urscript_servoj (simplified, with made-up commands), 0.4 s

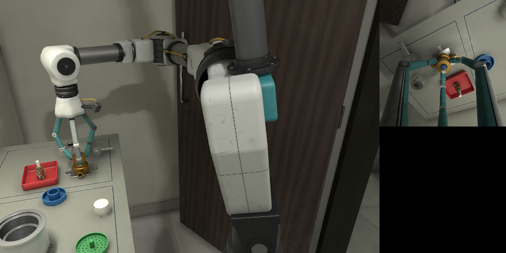R joints 93 60 -82 106 -94 93 168, 520 -248 53, 0 0 -100, 53 85 0, 38, tips 0 -24 199, 23 14 200, -22 14 199. Torso joints 207. Base. Camera 88 512 548, 10 -89 -44, -99 -12 0
servoj([1.6270, 1.0529, -1.4241, 1.8574, -1.6346, 1.6211, 2.9252])
rq_move(199)
set_thumb([0.000, -0.024, 0.199])
set_index([0.023, 0.014, 0.200])
set_middle([-0.022, 0.014, 0.199])
set_torso([0.207])
set_base([0.000, 0.000, 0.0000])

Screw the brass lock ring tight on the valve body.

servoj([1.6437, 1.0548, -1.4413, 1.8552, -1.6255, 1.6128, 2.2121])
rq_move(186)
set_thumb([0.000, -0.030, 0.199])
set_index([0.026, 0.015, 0.199])
set_middle([-0.026, 0.015, 0.199])
set_base([0.000, 0.000, 0.0003])
